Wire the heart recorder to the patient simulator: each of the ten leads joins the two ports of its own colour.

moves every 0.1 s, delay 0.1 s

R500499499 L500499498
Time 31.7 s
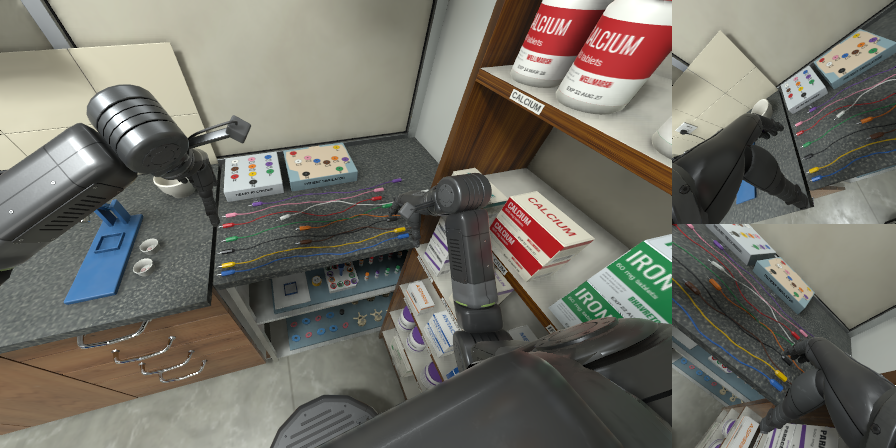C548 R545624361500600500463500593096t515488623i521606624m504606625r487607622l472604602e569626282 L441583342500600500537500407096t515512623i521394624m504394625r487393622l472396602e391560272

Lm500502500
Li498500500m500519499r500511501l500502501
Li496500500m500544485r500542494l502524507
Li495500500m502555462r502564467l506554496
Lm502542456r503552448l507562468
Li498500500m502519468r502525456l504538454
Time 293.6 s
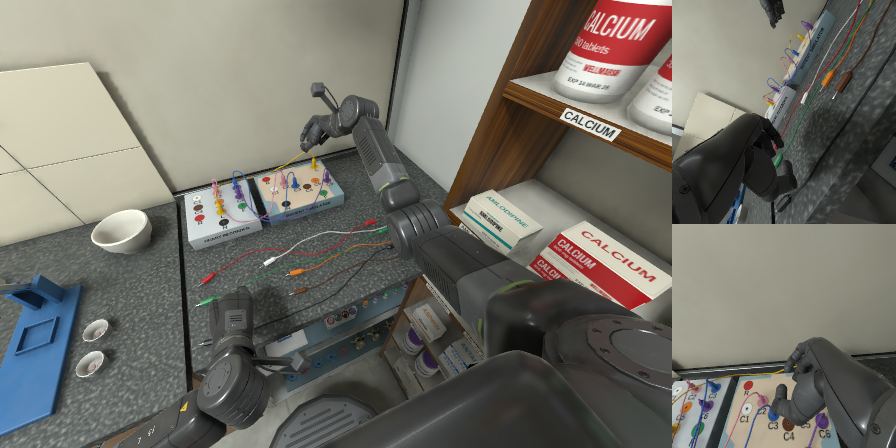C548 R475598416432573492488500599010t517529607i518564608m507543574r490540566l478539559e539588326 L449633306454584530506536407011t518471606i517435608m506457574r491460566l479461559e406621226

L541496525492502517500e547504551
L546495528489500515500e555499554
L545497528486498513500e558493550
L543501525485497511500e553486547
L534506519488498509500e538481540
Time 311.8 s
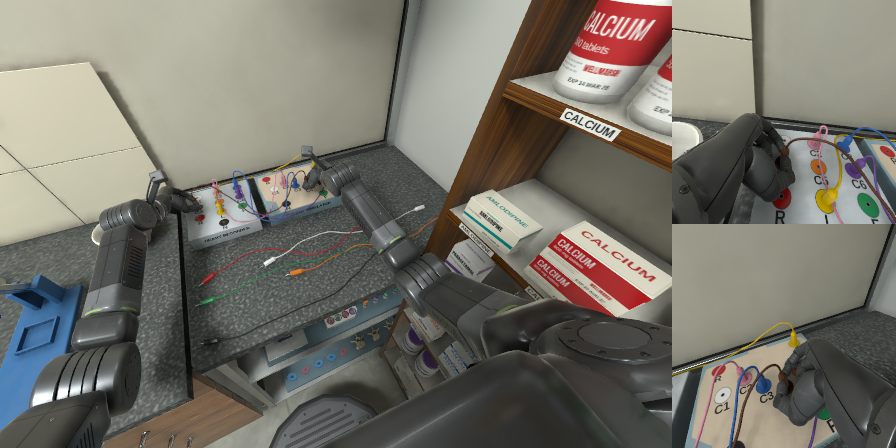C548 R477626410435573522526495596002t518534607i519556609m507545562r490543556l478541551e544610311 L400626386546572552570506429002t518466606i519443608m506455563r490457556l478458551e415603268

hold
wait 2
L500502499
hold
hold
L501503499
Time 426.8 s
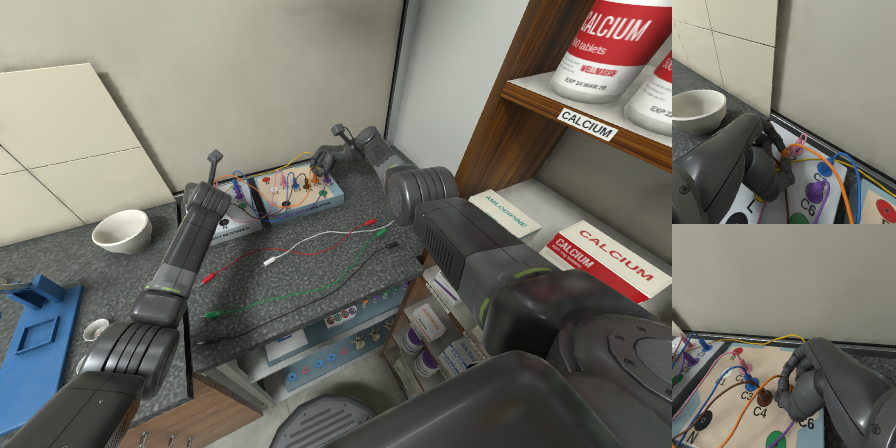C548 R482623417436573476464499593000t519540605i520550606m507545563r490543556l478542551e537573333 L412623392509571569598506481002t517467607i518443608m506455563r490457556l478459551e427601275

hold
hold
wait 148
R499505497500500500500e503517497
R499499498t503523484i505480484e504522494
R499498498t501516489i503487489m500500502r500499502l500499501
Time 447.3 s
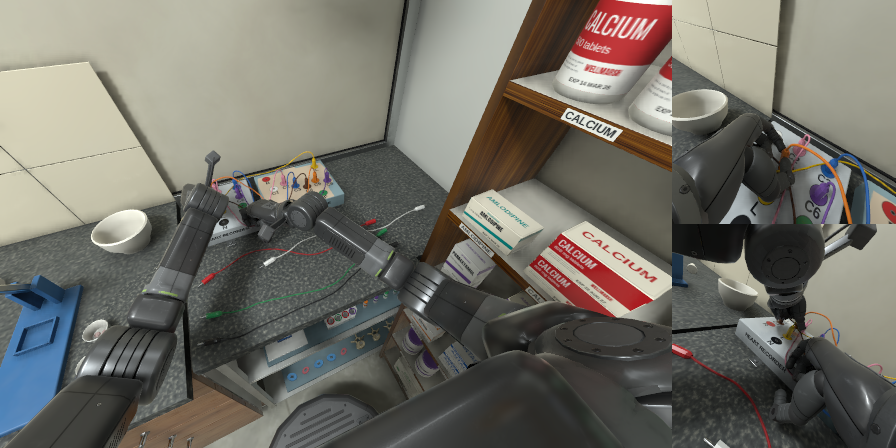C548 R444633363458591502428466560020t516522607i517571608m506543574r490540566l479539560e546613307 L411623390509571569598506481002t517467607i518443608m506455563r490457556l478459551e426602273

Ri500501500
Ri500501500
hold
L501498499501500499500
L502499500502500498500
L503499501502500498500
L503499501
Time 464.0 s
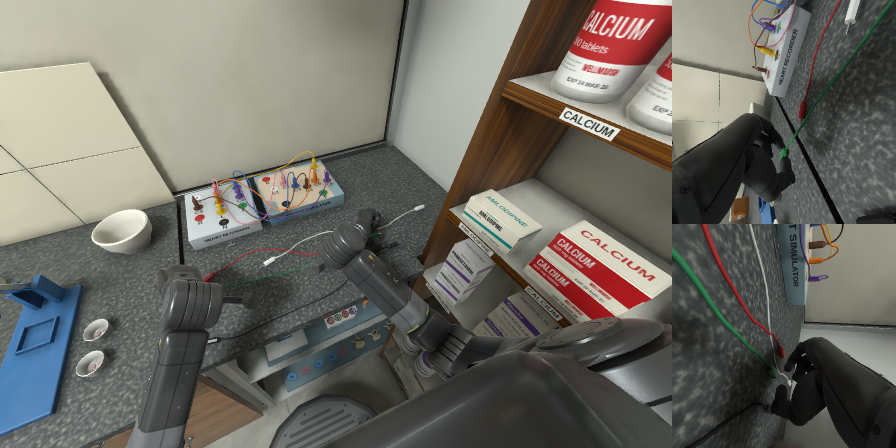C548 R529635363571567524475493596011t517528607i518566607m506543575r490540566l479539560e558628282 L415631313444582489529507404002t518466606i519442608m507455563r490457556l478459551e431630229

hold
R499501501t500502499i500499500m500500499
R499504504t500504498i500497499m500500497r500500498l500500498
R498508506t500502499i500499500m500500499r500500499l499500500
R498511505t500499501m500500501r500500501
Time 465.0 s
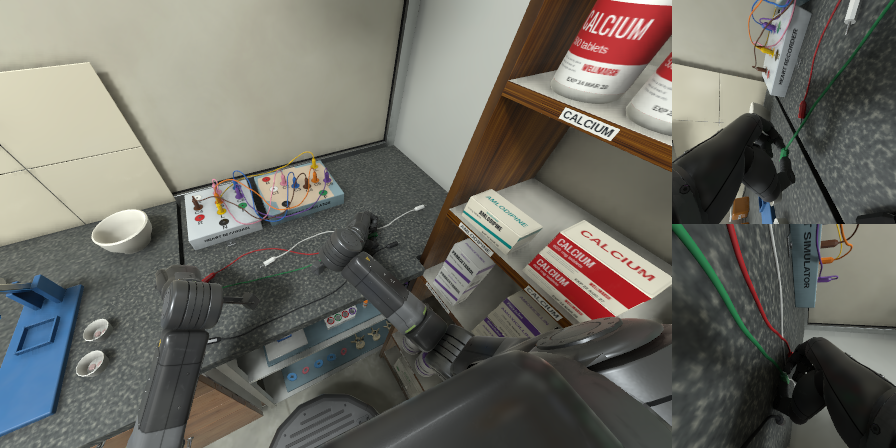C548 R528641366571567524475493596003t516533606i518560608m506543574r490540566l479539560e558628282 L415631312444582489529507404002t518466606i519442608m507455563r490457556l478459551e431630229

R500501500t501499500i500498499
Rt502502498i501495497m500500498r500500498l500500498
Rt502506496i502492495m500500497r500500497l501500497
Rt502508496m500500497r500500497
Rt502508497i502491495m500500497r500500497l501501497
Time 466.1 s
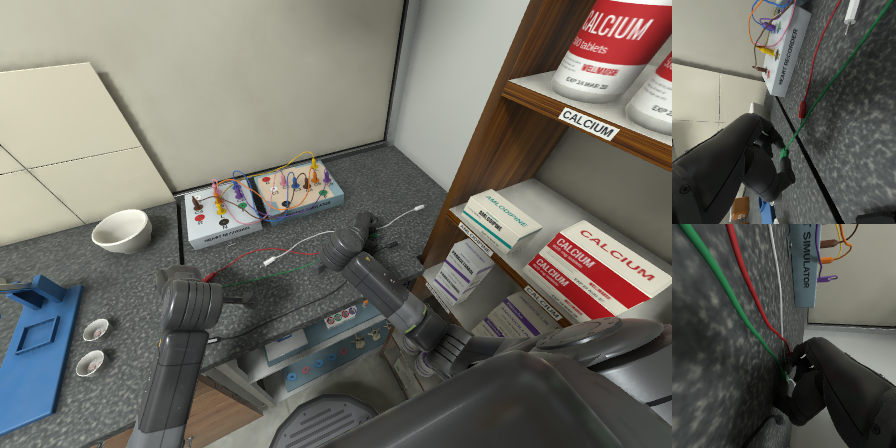C548 R528641366571567524475492596001t517535605i519558608m506543567r490540559l479540554e558628282 L415631313444582489529507404002t518466606i519442608m507455563r490457556l478459551e431630229

R497478500500501502500t501506498i501492496m500500497l500501498 L502480503501499499500
R493462502501502507500t500504499i501494497m500501498r499501498 L503468507505499496500
R489453504501502512500t500503499i501495497l500501499 L504459512510500493500
R487452506502503517500m500501499r500502499 L505458517513500492500
R486456508502504518500m500501500e478491520 L506463521514500491500e503492524
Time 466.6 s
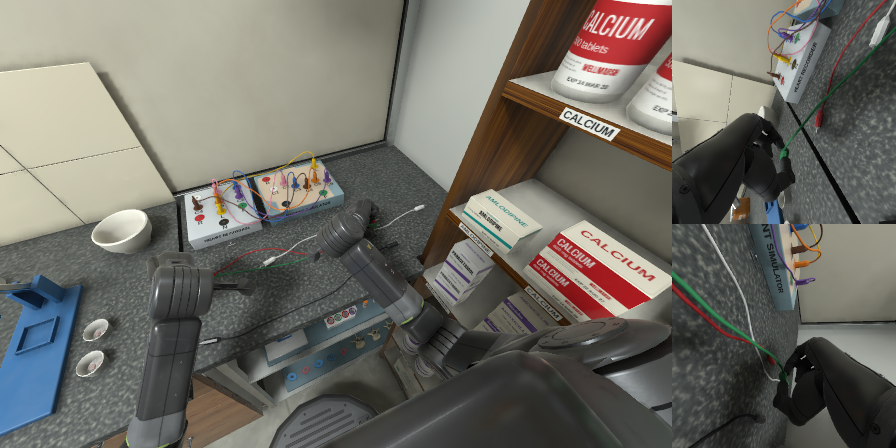C548 R525628367564573523477489597002t518534606i518558608m506544563r490541556l478541551e553627285 L416619315448585495530512405002t518466606i519442608m507455563r490457556l478459551e433628236

R485463511502504519500r500501500 L506469525514500489500e494490524
R486468513501503519500 L505473528513500488500e485487524
R487473514501503519500 L505477531512499487500e481485525
R487475515501503519500e485488517 L505481532510498485500e482483525
R487479516500503519500e493487520 L506484533508497484500e484482525
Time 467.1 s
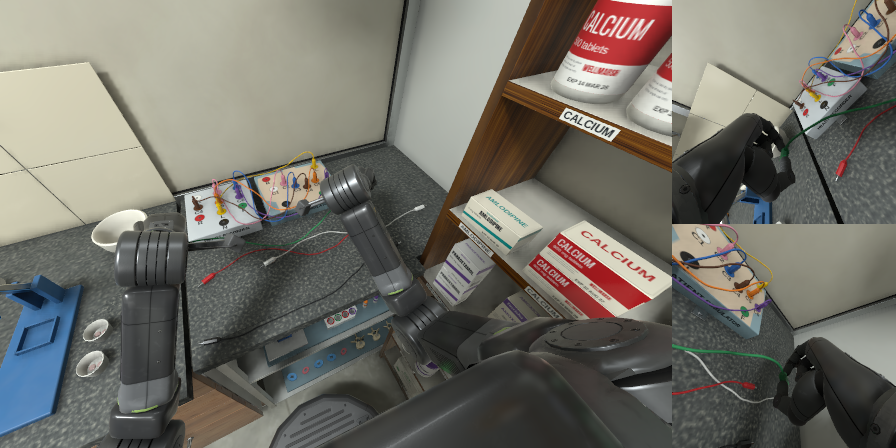C548 R517610372538590522488481597002t518534606i518558608m506545563r490543556l478542551e542622295 L420604330465593515534528410002t518466606i519442608m507455563r490457556l478459551e429622249

R489481516500502519500e499486520 L506486533507497484500t499497498i501505497e485481524
R490484517499502519500e501487518 L506489534506496484500i501504498e486481522
R490486517499503519500e501487517 L506491533505495483500t499496498i501505497e488480520
R489488518499503519500e502488515 L506493533504495483500t500495498i501506497e489480519
R489490518499503519500e503490513 L505495533504495484500t500494497i501507496e490481517
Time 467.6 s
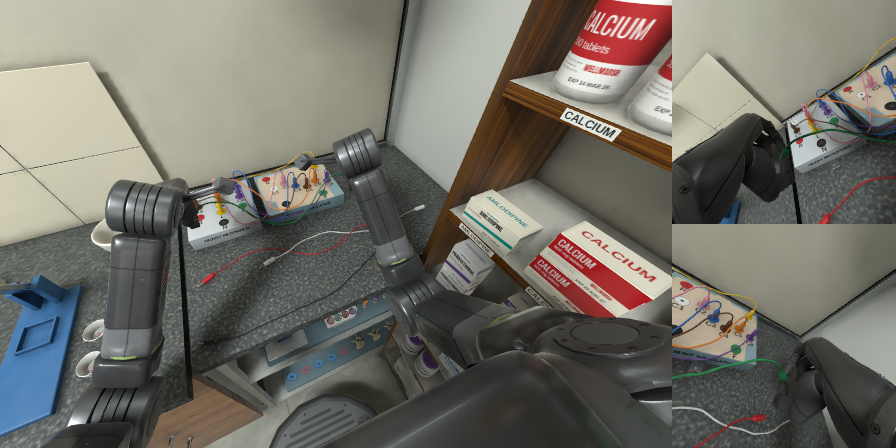C548 R510602381507598520500480598002t518534606i518558608m506545563r490543556l478542551e540615304 L424598348492597525548526416002t517466606i519442608m507455563r490457556l478459551e422612261

R489492518499503519500e503491512 L505497532504494484500t501493497i501508496e490482515
R488494518498503519500e504492510 L505498532505493484500t501492496i502509495e491482514
R488498518498503519500e504494508 L505500532505493484500e492483512
R487501518499504519500e504496505 L505502531505493484500t501491495i502510494m500499499e493484511
R486505516499505519500t499503499e504499502 L505505529506492485500t501491496e494486509
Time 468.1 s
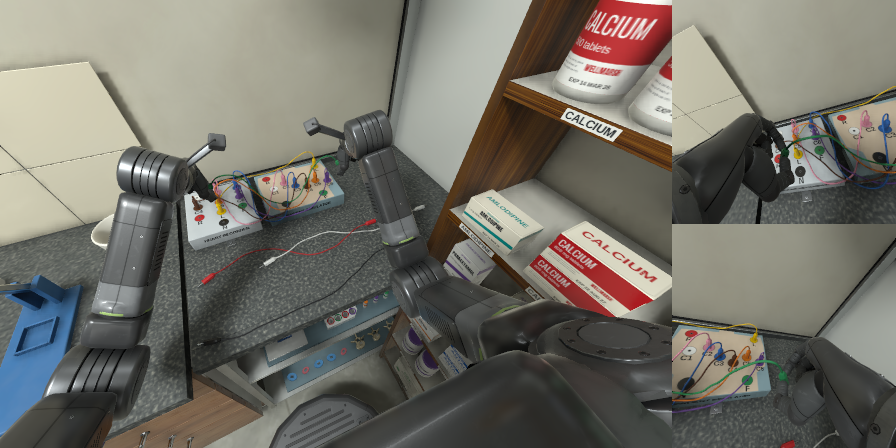C548 R503599391475595517511486598002t518534606i518558608m506545563r490543556l478542551e542610310 L428597365516593532563515424002t517466606i520443608m507455563r490457556l478459551e417602269

R485508515499505519500e505500500 L504506528507492486500e495488507
R485514513499505518500e508503498 L504509526507492486500e496490505
R484520511499506518500e512505496 L504511525508491486500e502496504
R485530508499506518500t500504498e515509492 L503516522509491487500e509504501
R487537506499505517500e510513486 L504519518509492488500
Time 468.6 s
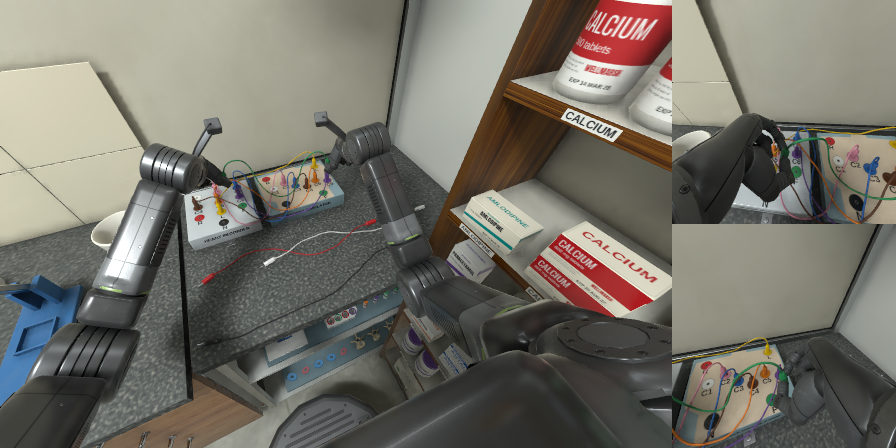C548 R494604399448583518524494597002t517534606i518558608m506545563r490543556l478542551e546611309 L431601381533583545576505435002t517466606i521443608m507454562r490457556l478459551e415597273

R492534503499504511500t500505498i501494497e503512486 L502519511506494492500
R496526500500502506500i501493496 L501516505504496495500t501494498i499508496l500499500
R499513499t500503499i501495497m500500499 L499510501t501496499i499505498
Li499505497m500501501
Rm500499500 Ll501500500
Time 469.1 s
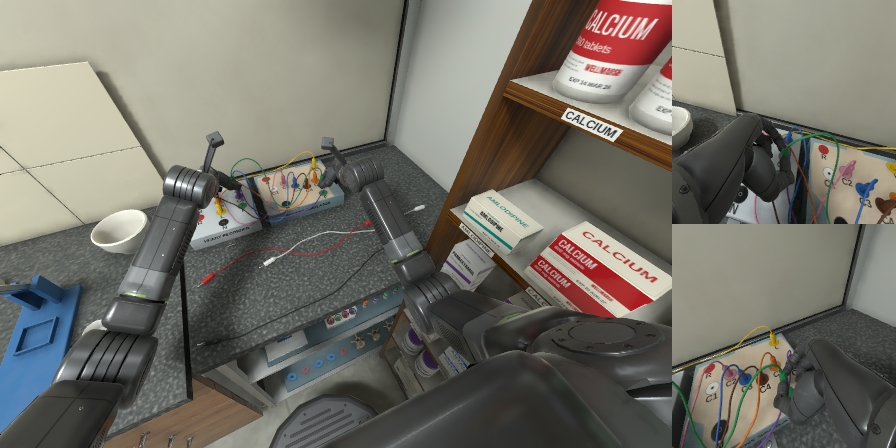C548 R490619401435573520530500596002t517534606i518558608m506545563r490543556l478542551e549616303 L432610387539573556582500443002t517466606i519443609m507454562r490457556l478458551e420601272

R500499499m500500501
hold
hold
L501498498
R500498498 L501497497
hold
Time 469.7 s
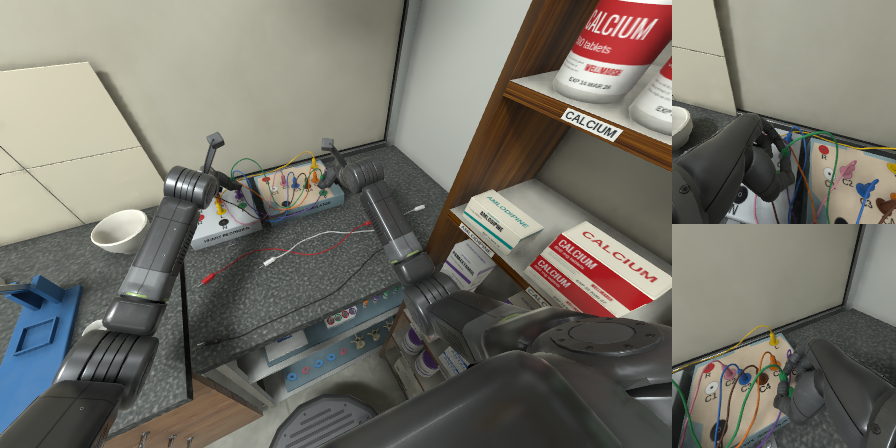C548 R490619401435573521530500596002t517534606i518558608m506545564r490543556l478542551e548616303 L432610387539573556582500443002t518466607i518443608m507455563r490457556l478458551e420601272

hold
hold
R500500494500503500500
R500502487500506500500e503506492 L499500499501499500500
R499505481500507500500e508508489 L500500498501497500500
R499507479500507499500e510507489 L500500498500496500500
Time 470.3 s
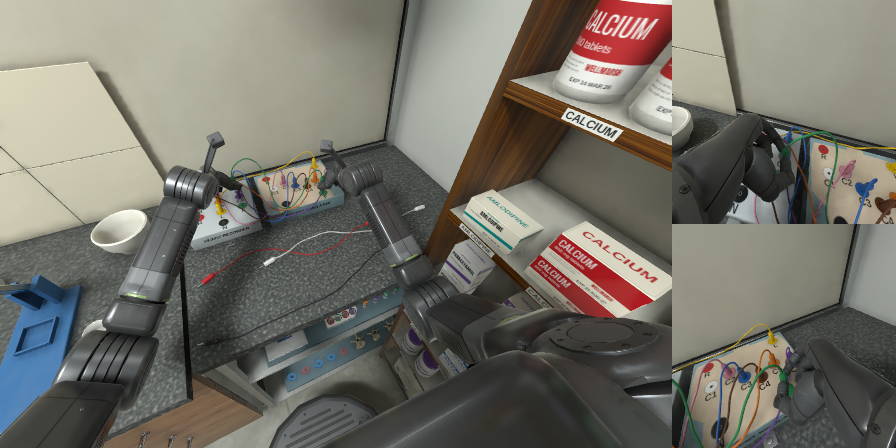C548 R490620399436573523533500594002t517534606i518558608m506545564r490543556l478542551e549618301 L432610387539573556582500443002t518466607i518443608m507455563r490457556l478458551e420601271

R498508483500506500500e507506491 L501500499500496500500
R497507488500505500500e504504493 L500500499501495500500
R497505493500503500500e501502497 L500501499501494500500
R496501497 L499501499501493501500
R492500500 L500502498500493501500
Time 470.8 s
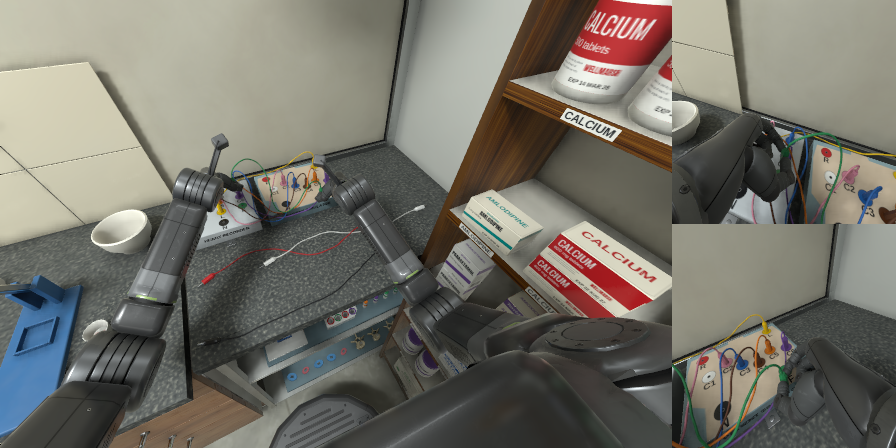C548 R489624392438573529543500590002t517534606i518558608m506545564r490543556l478542551e552620297 L432610387534572560587501450002t518466607i518443608m507455563r490457556l478458551e423602272

R487499502e496495508 L501501498500492501500
R483498504e498492513 L500501499500492500500
R484498505e495492512 L499502499501492500500
R485498504e493493510 L500502499501492500500
R488499503e495494508 L500502498501492501500e504497504
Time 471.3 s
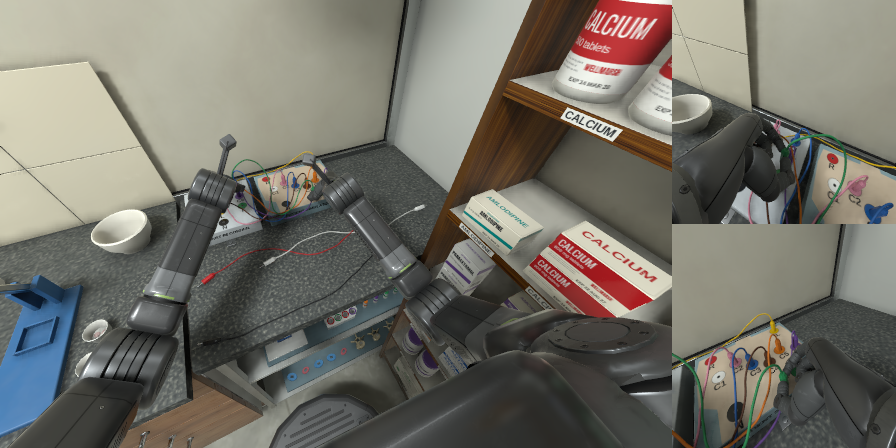C548 R483624394439573529543500590002t517534606i518558608m506545564r490543556l478542551e550618301 L431612387525572564593502462002t518466607i518443608m507455563r490457556l478458551e427603273

R493499501e498496506 L500503498500492501500
R499498499t501504499i501495498 L500504499500492501500e501495505
R508497498 L501508499500492500500e499494505
R517497498 L500512499501493500500e497494504
R520497503 L500514498500495500500e498496502
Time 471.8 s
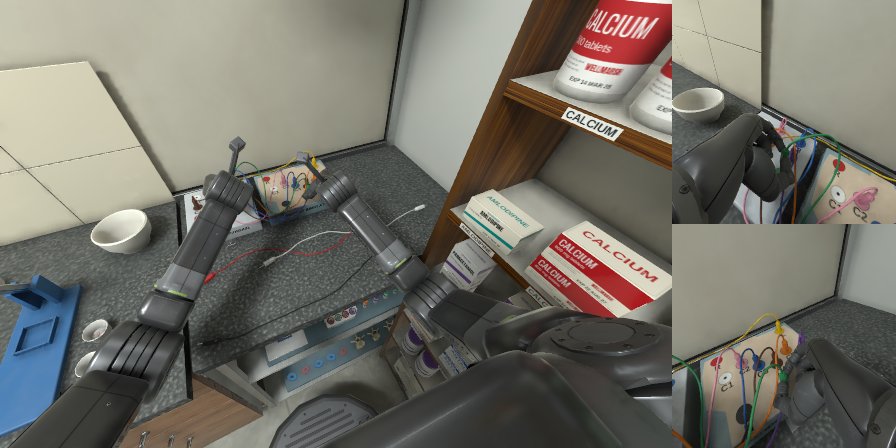C548 R481624395439573529543500590002t517534606i518558608m506545564r490543556l478542551e550616303 L431615387515572568597503476002t518466607i518443608m507455563r490457556l478458551e428601274

R519498507 L500513498500496500500e500497502
R515498511 L500511499e499498501
R510498512 L500509499500499500500e498498501
R506498510 L499506499
R503498506 L499504499
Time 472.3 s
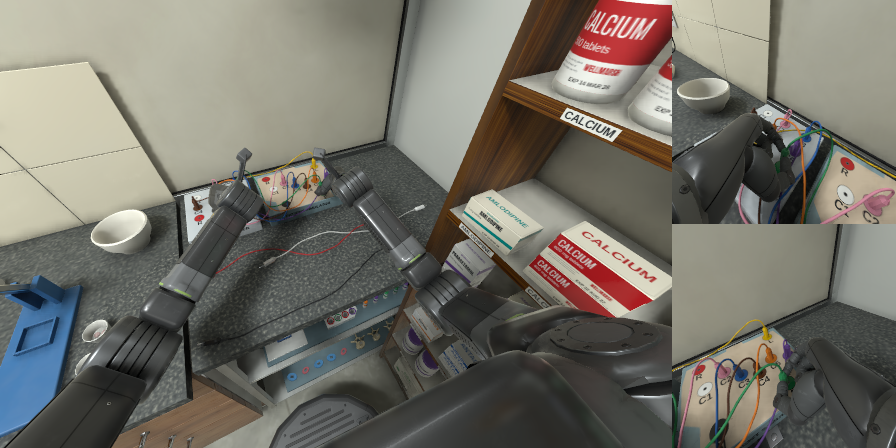C548 R489623399438573529542500591002t518534606i518558608m506545564r490543556l478542551e555615304 L431622387510572569598503482002t518466607i518443608m507455563r490457556l478458551e427600275

hold
R500498499 L500500498
hold
hold
hold
Re490504496
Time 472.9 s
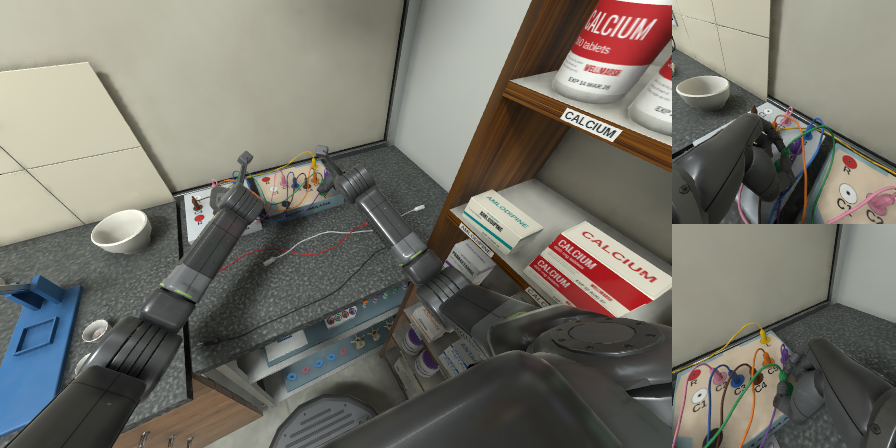C548 R490623401439573529543500590002t518534606i518558608m506545564r490543556l478542551e555615305 L431623387510572568598503482002t518466607i518443608m507455563r490457556l478458551e427600275

Re481508491
Re476509489
Re480506491
hold
hold
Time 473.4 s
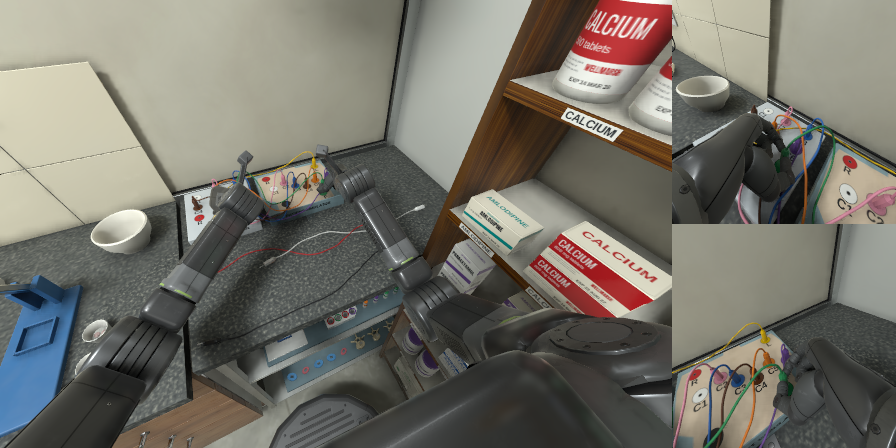C548 R490623401438573529542500591002t518534606i518558608m506545564r490543556l478542551e548618301 L431623387510572568598503482002t518466607i518443608m507455563r490457556l478458551e427600275

hold
R500500499 L500500499
R500500499499500501500e505498504 L500501498501500500500
R499501499e508497505 L500502498
R500500499e508497505
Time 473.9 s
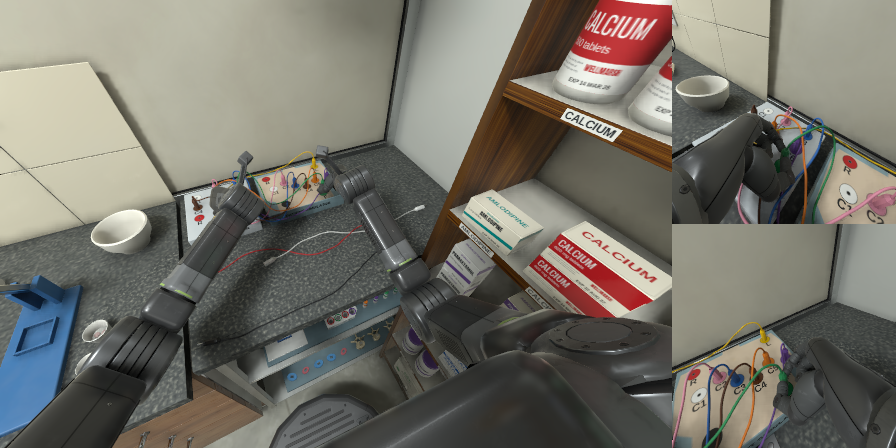C548 R490624401438573529543500591002t518534606i518558608m506545564r490543556l478542551e548618301 L431623387510572569598503482002t518466607i518443608m507455563r490457556l478458551e427601275

R500501498e505498502 L499501499
R500501498 L499501499
R499502499 L499502499
R499502499 L500503499
R499501499
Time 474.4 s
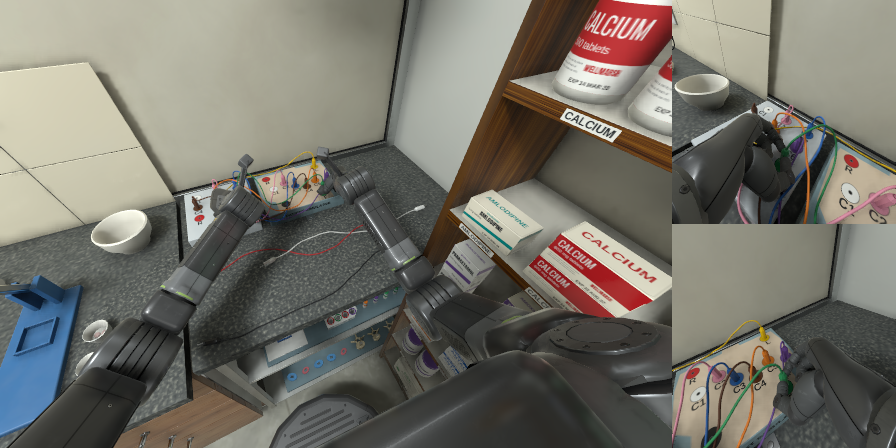C548 R490625401438573529543501590002t518534606i518558608m506545564r490543556l478542551e550617302 L431625387510572569598503482002t518466607i518443608m507455563r490457556l478458551e427601274

Lt500495497i501506497
Lt500494497i501507497
R500500499 Lt500493496i501508496
Lt501492496i502509496
Rt500505498i501494497 Lt501491496i502510495
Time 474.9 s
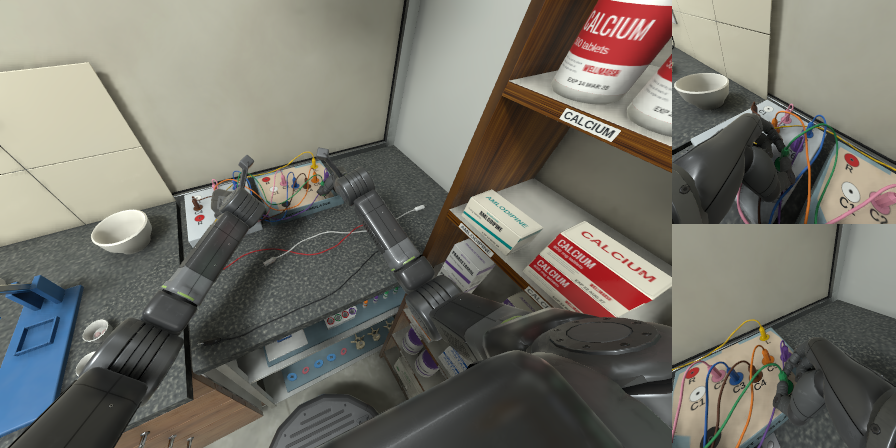C548 R490625402438573529542501591002t518534606i518558608m506545564r490543556l478542551e550617302 L431625387510572569598503482002t518466606i518443608m507455563r490457556l478458551e427601275

Rt500506497i501493496m500500499 Lt500490495m500499499
Rt500507497i501492496
Rt500510495i502490494 Lt500488494i502512493
R499499499t501515492i503485491 L499499498t501483490i503516489
Rt502517490i504484489 L499498498t501482490i503517489
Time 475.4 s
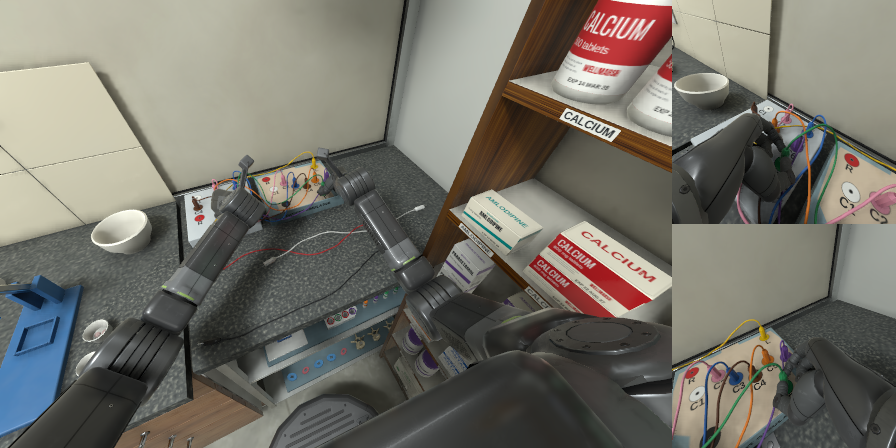C548 R490625402438573529543501591002t518534606i518558608m506545563r490543556l478542551e550617302 L431625387510572569598503482002t518466606i519443609m507454562r490457556l478458551e427601275

R499500499i504483489 L499499499t502482490
Rt501516491i503484490 L499501499t501486493i502514492
R500502498t501517490i504483489 L499502499t500491496i501510495r500500499l500500499
Lt501489495i502511494
R499502499 L500502499t501487494i503512493
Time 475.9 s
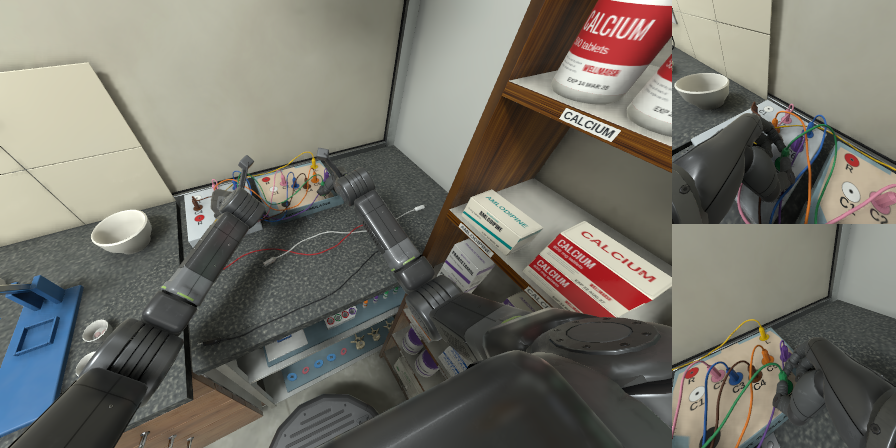C548 R490626402438573529543501591002t518534606i519557608m506545563r490543556l478542551e550617302 L431625387510572569598503482002t518466607i518443609m507454562r490457556l478458551e427601275

L500502499t501486492i502514491
Lt501484491i499515490l500500501
Lt502482490
Li500517488
Lt503481489
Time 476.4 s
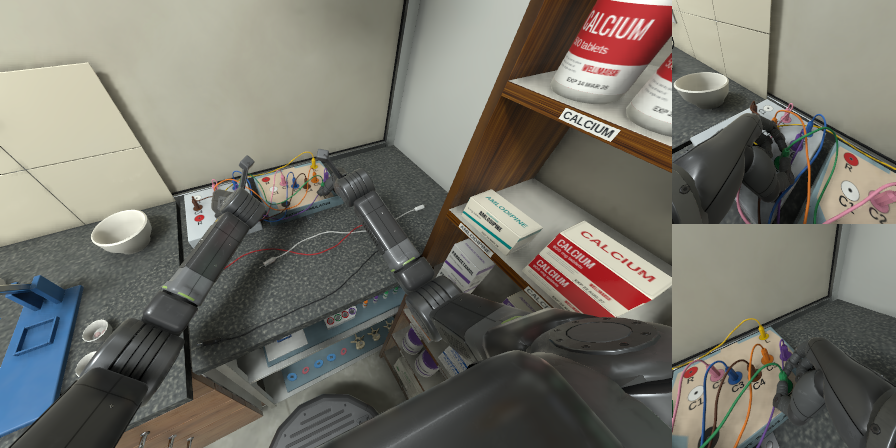C548 R490626402438573529543501591002t518534606i518557608m506545563r490543556l478542551e550617302 L431625388510571569598503482002t517466607i520444609m507454562r490457555l478458551e427601275

hold
hold
R500500499t501520488i504481487 L498502498t503479487i504520485
R500501499t502521487i505480486 L498503498t503477486i504521484
R499501498 L499503498
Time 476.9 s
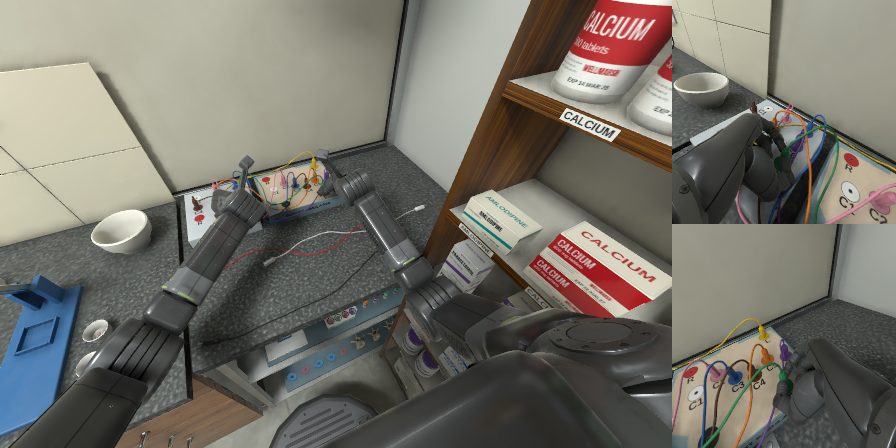C548 R490626402438573529542501591002t518534606i518557608m506545563r490543556l478542551e550617302 L431625388510571569598503482002t517466607i519444609m507454562r490457555l478458551e427601275

R499501498 L500504498t503477485
Ri505479485
R499502499
hold
hold
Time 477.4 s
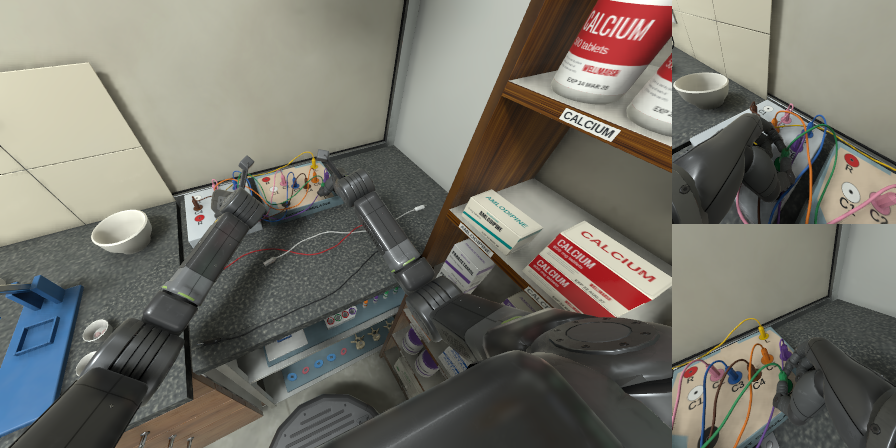C548 R490627402438573529543501590002t518534606i518557608m506545563r490543556l478542551e550618302 L431626388510571569598503482002t518467607i519444609m507454562r490457555l478458551e428601275

L499504498t503475483i505523482
Lt503474482i505524481
L500505498t503473482
Li505524481
hold
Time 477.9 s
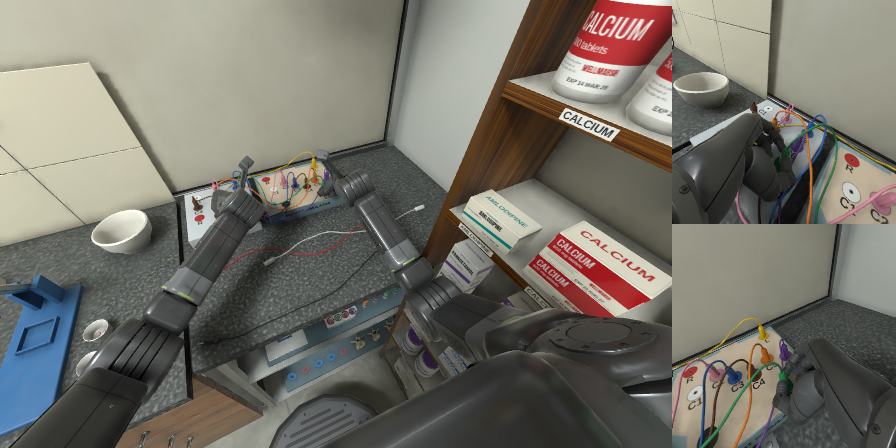C548 R490627402438573529543501590002t518534606i518557608m506545563r490543556l478542551e550617302 L431626388510571569598503482002t518467607i519444609m507454562r490457555l478458551e428601275

hold
hold
Rt501524484i505478483 L499501498
Rt502525483i506477482 L499500497
R498504499 L499503497
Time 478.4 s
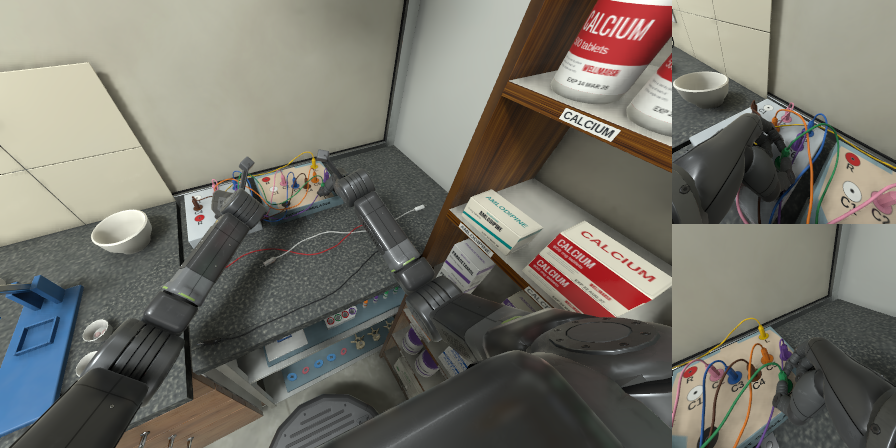C548 R490627402438573529543501591002t519534606i519557608m506545563r490543556l478542551e550617302 L431626388510572569598503482002t518466608i519444609m507454562r490457555l478458551e428601275

R498506499i505477482 L499506498
R499508499 L499508498
R499509499 L499509498
R499509499 L499510498
R499509499 L500511498
